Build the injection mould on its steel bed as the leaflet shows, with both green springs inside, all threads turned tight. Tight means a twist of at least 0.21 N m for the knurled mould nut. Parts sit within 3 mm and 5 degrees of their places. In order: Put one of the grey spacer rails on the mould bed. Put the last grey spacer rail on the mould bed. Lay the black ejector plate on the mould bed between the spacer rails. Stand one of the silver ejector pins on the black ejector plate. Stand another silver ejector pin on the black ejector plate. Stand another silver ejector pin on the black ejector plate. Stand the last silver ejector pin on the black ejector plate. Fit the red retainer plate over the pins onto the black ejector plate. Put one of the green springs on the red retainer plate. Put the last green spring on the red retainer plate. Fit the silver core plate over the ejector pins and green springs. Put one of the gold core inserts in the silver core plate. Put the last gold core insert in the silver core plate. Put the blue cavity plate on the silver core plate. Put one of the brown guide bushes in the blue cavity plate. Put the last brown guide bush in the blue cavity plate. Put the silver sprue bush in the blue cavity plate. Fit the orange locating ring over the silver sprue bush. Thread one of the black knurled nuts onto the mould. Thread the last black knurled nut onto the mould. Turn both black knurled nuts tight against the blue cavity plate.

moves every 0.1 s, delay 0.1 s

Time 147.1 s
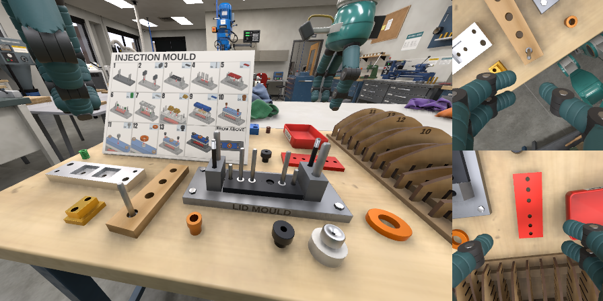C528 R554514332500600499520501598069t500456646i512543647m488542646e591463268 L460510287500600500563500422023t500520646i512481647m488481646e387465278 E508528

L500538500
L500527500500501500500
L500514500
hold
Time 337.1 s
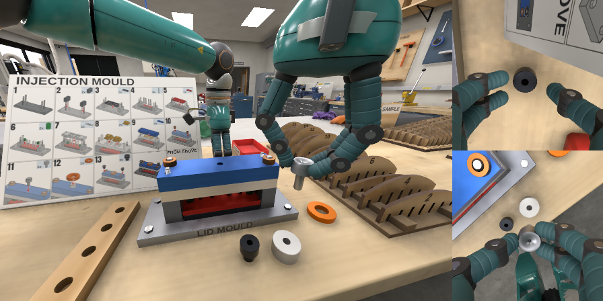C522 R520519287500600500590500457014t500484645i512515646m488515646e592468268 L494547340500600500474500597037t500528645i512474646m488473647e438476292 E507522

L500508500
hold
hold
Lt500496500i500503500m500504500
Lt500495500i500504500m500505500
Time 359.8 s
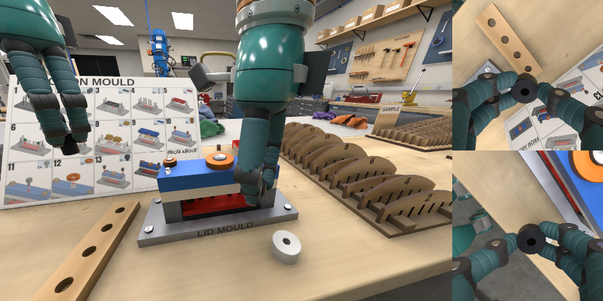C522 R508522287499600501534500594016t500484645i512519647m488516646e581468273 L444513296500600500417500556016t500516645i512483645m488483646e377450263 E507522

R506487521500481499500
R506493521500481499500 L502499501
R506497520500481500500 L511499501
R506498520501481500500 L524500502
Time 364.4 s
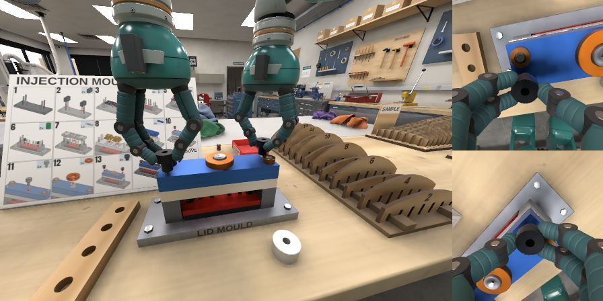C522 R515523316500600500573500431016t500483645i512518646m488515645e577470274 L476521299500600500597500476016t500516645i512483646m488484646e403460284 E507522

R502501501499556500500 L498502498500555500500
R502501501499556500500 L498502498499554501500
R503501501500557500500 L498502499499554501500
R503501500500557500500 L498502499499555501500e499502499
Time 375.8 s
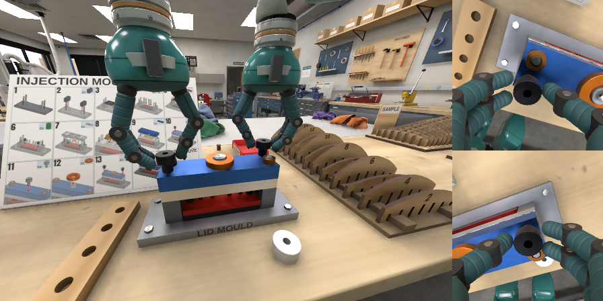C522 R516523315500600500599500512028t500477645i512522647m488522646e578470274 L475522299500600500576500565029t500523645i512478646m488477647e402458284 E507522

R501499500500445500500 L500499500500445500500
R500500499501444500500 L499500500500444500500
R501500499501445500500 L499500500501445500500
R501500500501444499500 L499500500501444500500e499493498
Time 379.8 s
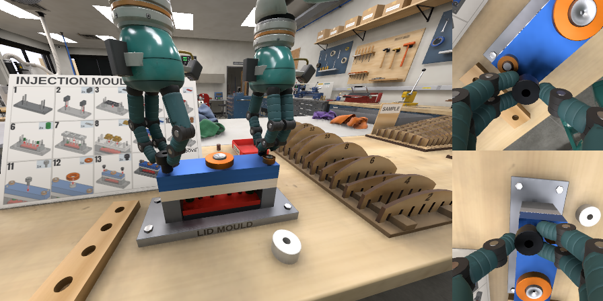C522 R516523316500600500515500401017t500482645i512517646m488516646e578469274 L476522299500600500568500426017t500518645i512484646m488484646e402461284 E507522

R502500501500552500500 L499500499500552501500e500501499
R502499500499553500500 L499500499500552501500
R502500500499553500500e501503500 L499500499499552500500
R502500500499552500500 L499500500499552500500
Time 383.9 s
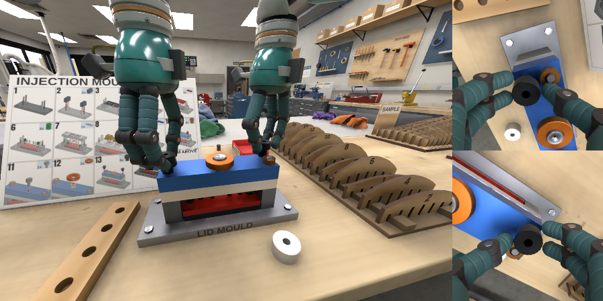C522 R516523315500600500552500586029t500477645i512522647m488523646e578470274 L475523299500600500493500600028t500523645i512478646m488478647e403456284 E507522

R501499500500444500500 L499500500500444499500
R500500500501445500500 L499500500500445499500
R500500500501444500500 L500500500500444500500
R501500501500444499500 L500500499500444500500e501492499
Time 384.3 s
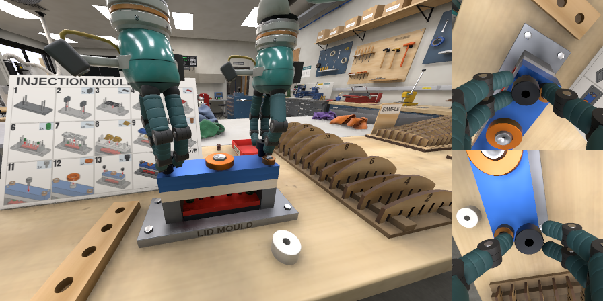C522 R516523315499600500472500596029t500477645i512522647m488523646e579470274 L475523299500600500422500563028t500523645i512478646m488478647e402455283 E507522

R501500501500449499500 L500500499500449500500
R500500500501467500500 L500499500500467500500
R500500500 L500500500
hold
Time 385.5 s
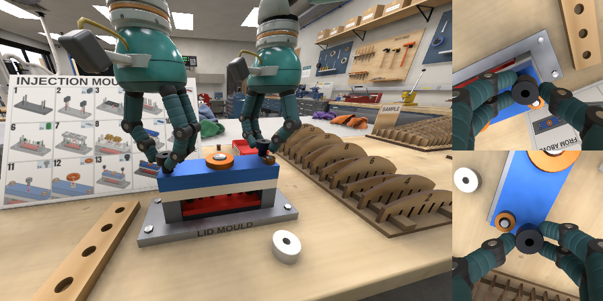C522 R516523315500600500454500589021t500480646i512519647m488517647e579470274 L475522299500600500411500546021t500519646i512482648m488481647e402454283 E507522

R500500500499555500500t500514495i500488496m500491496 L500500501500551500500t500484493i500513495m500513496
R500500500499555500500t500515494i500487496m500489496 L500500500500552500500m500512496
R500499500500556500500 L501500500500553501500e501501501
R500499500500556500500 L501499500500553501500
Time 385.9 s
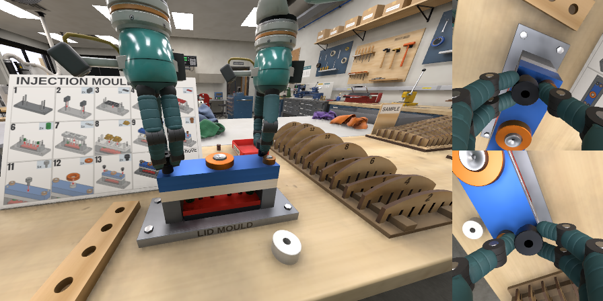C522 R516523315500600500535500594017t500482645i512516646m488515646e578469274 L475522299500600500468500595017t500517645i512484646m488483646e402456283 E507522

R500500500500556501500t500515494i500488496 L501499500500552500500
R500500500499557501500 L500500500500552500500
R500499500499556501500 L500500499500552500500
R500500501499556500500 L501500499500553501500
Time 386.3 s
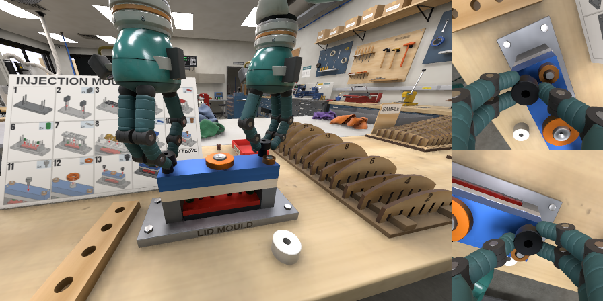C522 R516523315500600500593501538017t500482645i512516646m488515646e578469274 L475522299501600500543499590017t500518645i512484646m488483646e402458284 E507522

R500500501499556500500 L500499499500553501500e501500501
R500499501500555500500 L500500499499552500500
R500499501500556500500 L500500499499552500500
R501500501500556500500 L500499499500552501500
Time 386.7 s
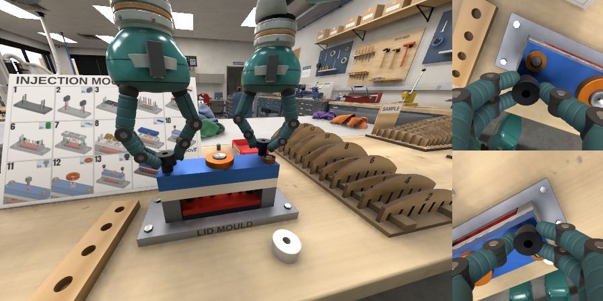C522 R516523315500600500590500457017t500482645i512516646m488515646e578469274 L476522299500600500594500534017t500518645i512484646m488483646e402459284 E507522

R501500501499556501500 L500500499500553501500
R501500501499556501500 L500500499500552500500
R501500501499556500500 L499500499499552500500e499500499
R501500501500556500500 L499500499500553500500
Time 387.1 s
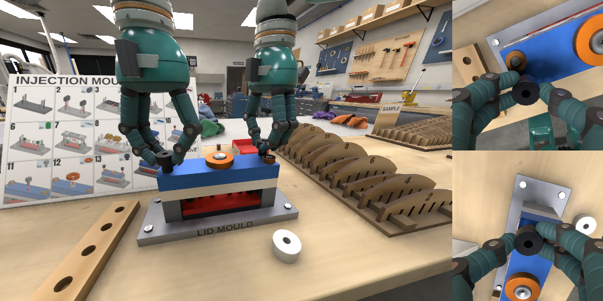C522 R516523316500600500530500404017t500482645i512516646m488515646e578469274 L476522299500600500591500458017t500518645i512484646m488484646e402461284 E507522

R502500501500556500500 L499500499500553501500
R502500501499555500500 L499500499500552501500
R502500501499556500500e500503500 L499500499499552500500
R502500500500557500500 L498500499499552500500
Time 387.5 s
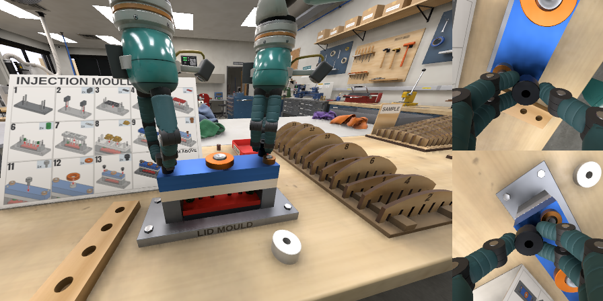C522 R516523316500600500450500414017t500482645i512517647m488516646e578470274 L476523299500600500535500406017t500518645i512484646m488483646e402462284 E507522

R502500500500556500500 L498500499500552501500
R502500500500556500500 L499500499500552501500
R502500500499556500500i500486495 L498500500499552500500e499500499
R501500500499556501500 L498500500499552500500
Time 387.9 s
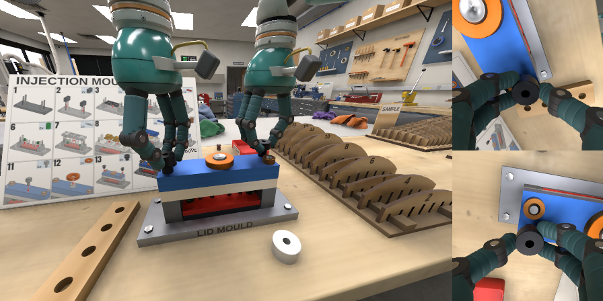C522 R516523316500600500402500479017t500483645i512517647m488516646e578470274 L475523298500600500460500408017t500517645i512484646m488483646e402463284 E507522

R501500500500553500500 L499500500500553501500
R501499500500533500500 L499500500500552501500
L499500500500549500500
L499500500500531500500
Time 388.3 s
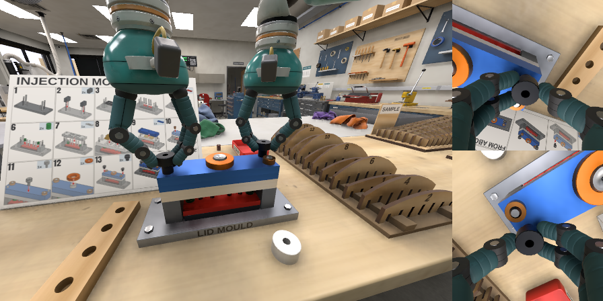C522 R516524315500600500404500529017t500483645i512517647m488516646e579470274 L475523299500600500407500462017t500517645i512484646m488483646e402465284 E507522

L499499500500511500500
hold
L500500500
Rt500510496i500489496m500493498 Lt500489496i500508497m500509497
Rt500504499i500496499m500498499 Lt500496499i500503499m500503499
R501500500500498500500t500499500i500501500m500501500 L500500500500498501500t500501500i500499500m500499500
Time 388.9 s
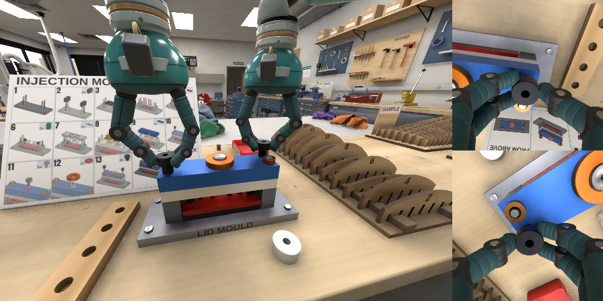C522 R516524315500600500404500529017t500482645i512517647m488516646e579470274 L475523299500600500404501471017t500517645i512484646m488483646e401465284 E507522

R501500500500492500500t500498500i500502500m500502500 L500500500500492500500t500502500i500498500m500498500
R501500501500484500500t500497500i500503500m500503500 L500500500500484500500t500503500i500497500m500497500
R500500501500468500500t500496500i500503500m500503500 L500500500500468500500t500503500i500496500m500497500e500496500
R499500500501453499500t500497500m500503500 L500500500500453500500t500503500m500497500
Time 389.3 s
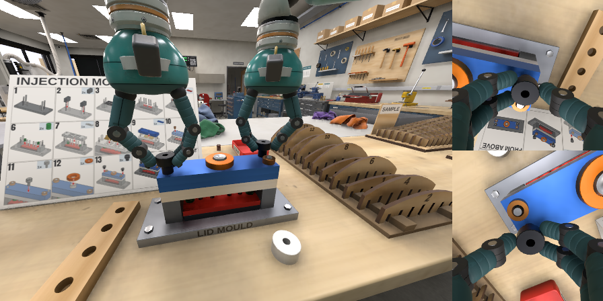C522 R517524316500600500401500512023t500480645i512521647m488519647e579470274 L475523299500600500411500455023t500520645i512480647m488480647e402464284 E507522

R499500500501445499500 L501499500500446500500m500499500
R499500500501444500500i500501500m500502500 L501499500500444500500i500498500m500499500
R499500501500445500500 L501500500501444500500t500501500i500499500
R499500501500445500500t500499500i500500499 L501500500501444499500e500495499
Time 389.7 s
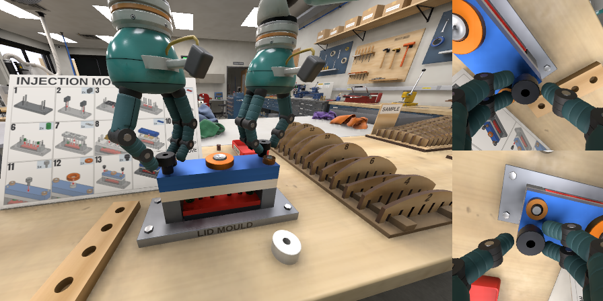C522 R516524316500600500423500437027t500478645i512522647m488522647e578470274 L475523299500600500471500404028t500523645i512478647m488478647e402463285 E507522

R499499500501445500500 L501500500501445499500
R500499499501444500500 L500499500500445500500
R500500500501444499500 L500500500500445500500
R499500500501445499500 L501500501501445500500
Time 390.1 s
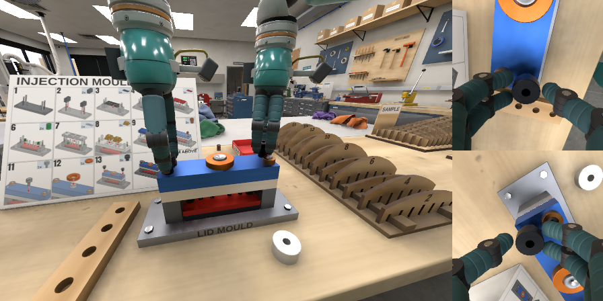C522 R516524316500600500494500400029t500477645i512522646m488522647e578470274 L475523299500600500550500413029t500523645i512478647m488478647e402462284 E507522

R499500500501445500500 L501500501501444500500e500494500
R499500499500445500500 L500500501500444499500
R500500499500445499500 L500500501500444499500
R499499499501445500500 L500500501500445500500
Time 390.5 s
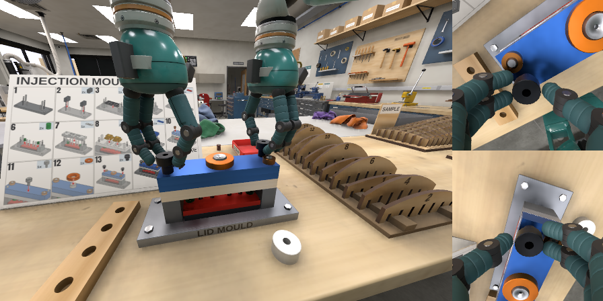C522 R516523316500600499569500427029t500477645i512522646m488522647e578470274 L476523299500600500598500478029t500523645i512478647m488478647e402460284 E507522

R500500499501445500500 L500500501501445500500
R501500499501444500500 L500499500501444500500e500494499
R500500499501444500500 L499499500500444500500
R500500500501445500500 L499500500500445500500
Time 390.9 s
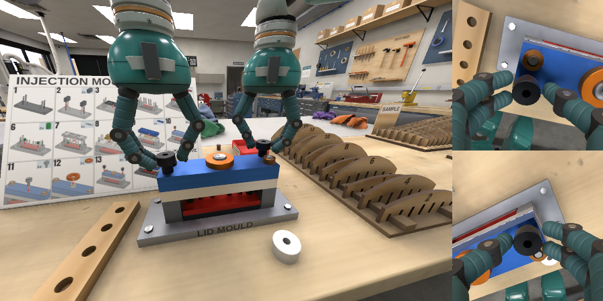C522 R516523315500600500600500501029t500477645i512522646m488522647e578470274 L476522299500600500582500557029t500523645i512478647m488478647e402459284 E507522

R500500500500445499500 L499501500500444500500
R501500500500445499500 L499500500501444499500e500494499
R501500499501445500500 L499499500501445499500
R501500499501445500500 L499500500500445500500
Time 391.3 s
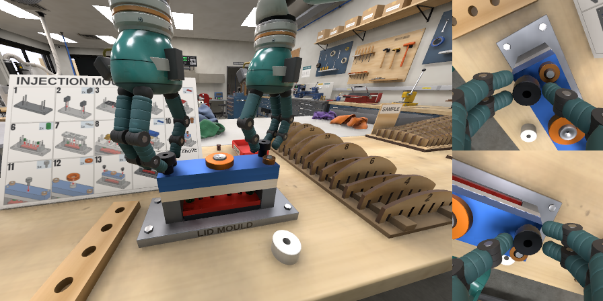C522 R516523315500600500567500574029t500477645i512522646m488522647e579470274 L475523299500600501513499599029t500523645i512478647m488478647e402457284 E507522

R501499500501445500500 L500500500500445500500
R501500501500445499500 L500500500500445500500
R501500501500445499500 L499500500500444500500e500493498
R500500500501444500500 L499500500500444500500
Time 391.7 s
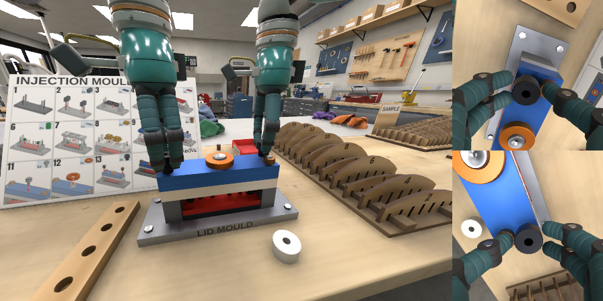C522 R516523315500600500492500600029t500477645i512522646m488522647e579469274 L475523299500600500437500577029t500523645i512478647m488478647e402455283 E507522

R500500500501444500500 L500499499501445499500
R501501500500449499500 L500501498500449499500
R500500501500468500500 L500500500500468500500
R500500500500488500500 L500500500500488500500
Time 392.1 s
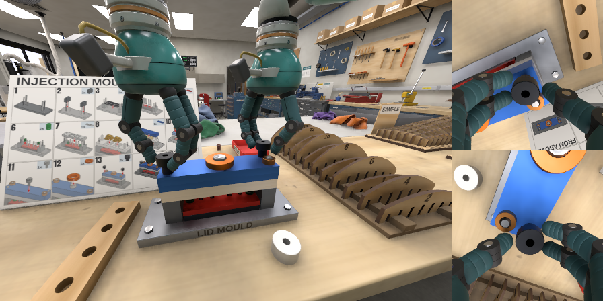C522 R517524315500600500425500566029t500477645i512522646m488522647e579470274 L475523299500600500401500512029t500523645i512478647m488478647e402454283 E507522

L500500500500498500500
L500499500
Rt500504500i500496500m500495500 Lt500496500i500504500m500504500
Rt500505500 Lt500495500i500505500m500505500
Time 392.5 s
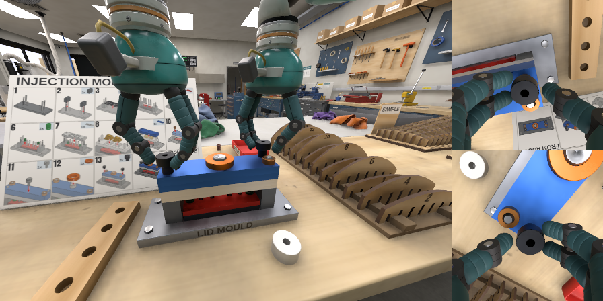C522 R517524315500600500422500563029t500477645i512522646m488522647e579470274 L475523299500600500400500507029t500523645i512478647m488478647e402454283 E507522

Ri500496500m500494500 Lt500495500i500505500m500505500
Rt500505500i500501500m500494500 Lt500495500i500505500m500501500
Rt500504499i500497499m500496499 Lt500499500i500501500m500501500
R500500500t500515494i500488496m500488495 Lt500489496i500509497m500510497
Rt500520491i500482494m500483493 Lt500481491i500515494m500517494
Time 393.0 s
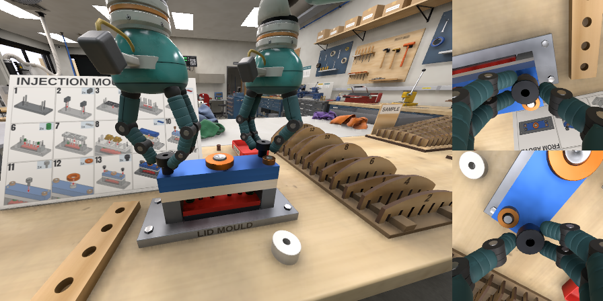C522 R517524315500600500422500563019t500482645i512519646m488517647e579470274 L475523299500600500400500508019t500518645i512483647m488481647e402454283 E507522

Rt500520491i500484494 Lt500479490i500516493m500518493
R500499500500501500500t500520491i500484495m500484494 L500500500500502500500i500516494
R500499500500509500500 L500500500500510500500
R500499500500521500500i500484494 L500500500500520500500
R500500499500536500500 L500500501500534500500
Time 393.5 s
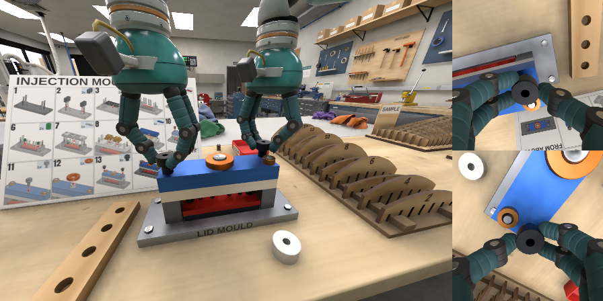C522 R517524315500600500429500570018t500483645i512518646m488516646e579470274 L475523299500600500402500518017t500517645i512484646m488482647e402454283 E507522

R500500499500548500500 L500500501500545501500
R499500499499553501500 L501500501500550501500e501501501
R499500500499555501500 L501500500500552500500
R499500500499555501500t500521490i500483494m500484494 L501500500500552500500
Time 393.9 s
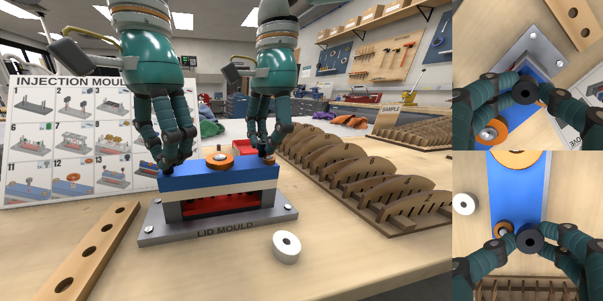C522 R517524315500600500491500600017t500482645i512518646m488516646e579470274 L475523299500600500433500575017t500517645i512484646m488482646e402456283 E507522

R499499501500554500500t500524488i500481492m500482492 L501500500500551501500t500477489i500517493m500519492
R499500501500555500500t500527486i500479491m500480491 L501500500500551501500t500474487i500519492m500521491
R500500501500555500500t500528485i500478491m500479491 L501500500499552500500t500472485i500521490m500523490
R500499502499555500500 L501500500499552500500e500501501
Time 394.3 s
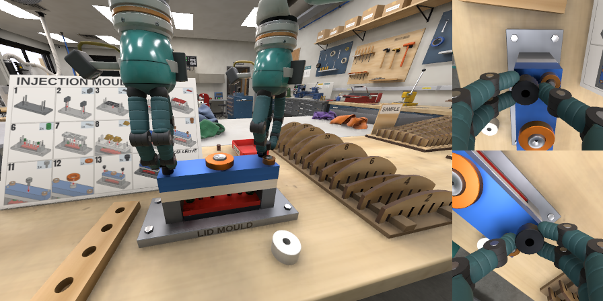C522 R516524315500600500566500575017t500482645i512517646m488515646e579470274 L475523299500600500503500600017t500517645i512484646m488482646e402458284 E507522

R500499502499555501500m500480491 L501500499500551500500
R500499502500555501500 L501500499500551501500t500475487i500519492m500522491
R501499503500555500500 L500500499500551501500t500479490i500515494m500518493
R501499503500555500500 L500500499500552500500t500476488i500518493m500520492
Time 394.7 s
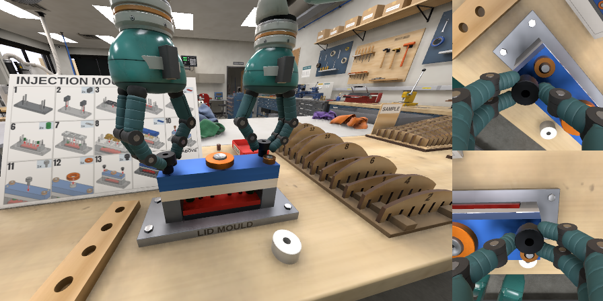C522 R516523315499600500600501503016t500482645i512517646m488514646e578470274 L476523299500600500572500570017t500517645i512484646m488482646e403459284 E507522

R502499503500555500500 L500500499500552500500t500473487i500520492m500522491
R502499502500555500500 L500500499500551501500t500472485i500521491m500523490
R503500502499555500500 L500500498499551501500e500500500
R503499502499555500500 L499500499499552500500
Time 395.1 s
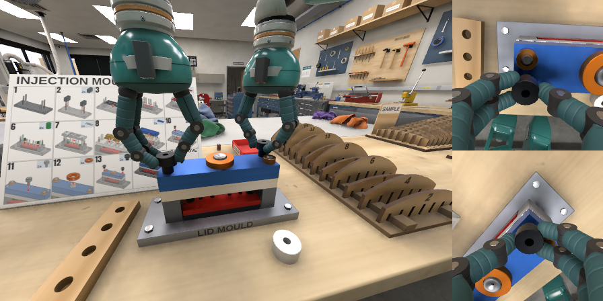C522 R515524315500600500571500430016t500482645i512517646m488514646e578469274 L476523299500600500600500501017t500517645i512484646m488482646e403460285 E507522

R504499501500556500500 L499500499500552500500
R504499501500556500500 L499500499500552500500
R504499501499555500500 L499500499500552501500
R504499500499554500500 L499500499500551501500
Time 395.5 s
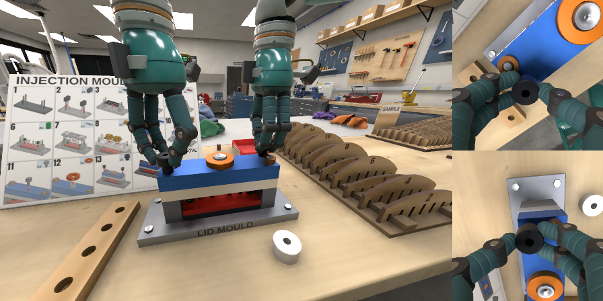C522 R516524316499600500497500400016t500482645i512517646m488515646e578469274 L476523299500600500572500430017t500517645i512484646m488482646e403462285 E507522

R504499499499553500500 L498500499500551500500e499500499
R503499499500546500500e501503499 L498500499500551500500
R503499499500537500500 L499500500500550501500
R502499499500528500500 L499500500500543501500
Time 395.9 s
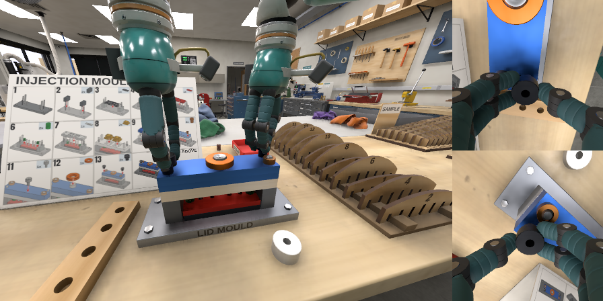C522 R516524316500600500432500427016t500484644i512516646m488516646e579471274 L476523298500600501504501400017t500517645i512484646m488482646e402462284 E507522

R501499500499521500500 L499500500499536500500
R501499500499512500500 L499500500499528500500
Ri500481491m500477490 L499500500500521500500
L499500500500512500500
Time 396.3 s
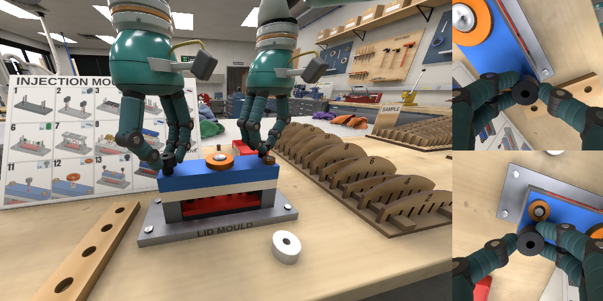C522 R517524316499600500415499447015t500484644i512516646m488517647e579471274 L475523298500600500457500410017t500517645i512484646m488482646e402464284 E507522

L499500500500505500500
hold
hold
R500499500500510499500 L499500501500510500500
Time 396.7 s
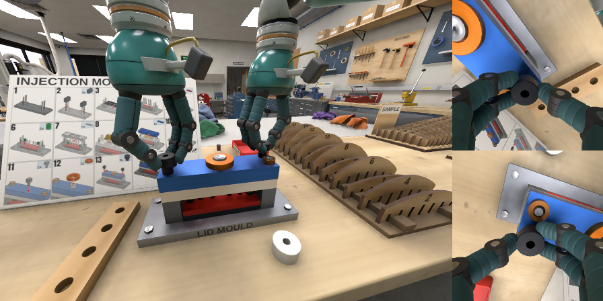C522 R517524316499600500416499446015t500484644i512516646m488517647e579471274 L475523298500600500451500413017t500517645i512483646m488482646e402464284 E507522

R500499500500520500500 L499500501500520501500
R500499500500524500500 L499500501500524501500
R501499500500522500500 L500500501500522500500t500473486i500523490m500522491
R500499500500514500500 L500499500500514500500
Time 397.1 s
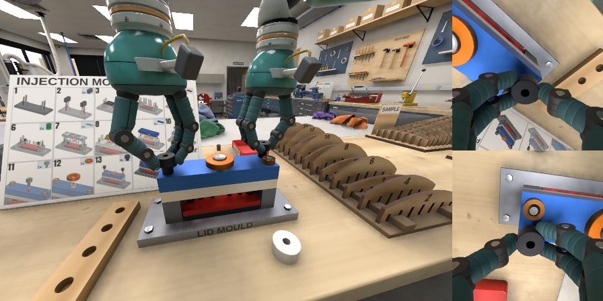C522 R517524315500600500404500471015t500484644i512516646m488517647e579471274 L475523299500600500430500429016t500516644i512483647m488485646e402464284 E507522

L501499499i500524489m500519492
R500499501
hold
R500499501500502500500 L501499499499502500500
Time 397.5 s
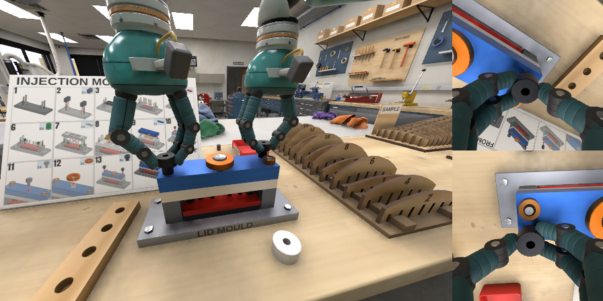C522 R517524315500600500402500478015t500484644i512516646m488517647e579471274 L475523299500600501424500435015t500516644i512483647m488486646e402464284 E507522

R500499501500510500500 L501499499499510500500
R500499501500519500500 L501500499500519500500
R500499501500523500500 L501500498500523500500
R501499501500523500500 L501499498500523500500i500526488m500516492
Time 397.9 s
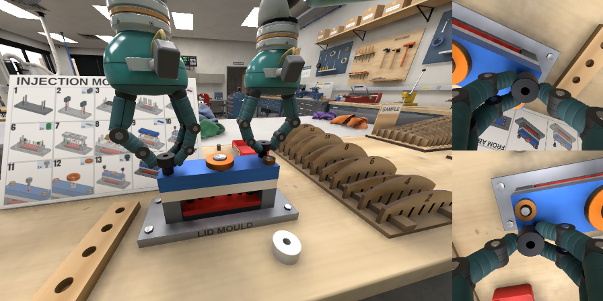C522 R517524315500600499400500500015t500484644i512515646m488517647e579471274 L475523299500600501412500453015t500516644i512482647m488487646e401465284 E507522

R501499501501515500500 L502499498499515500500
R501499501501506500500t500526487i500481492m500476489
L502499497500503500500
L502499497500502500500
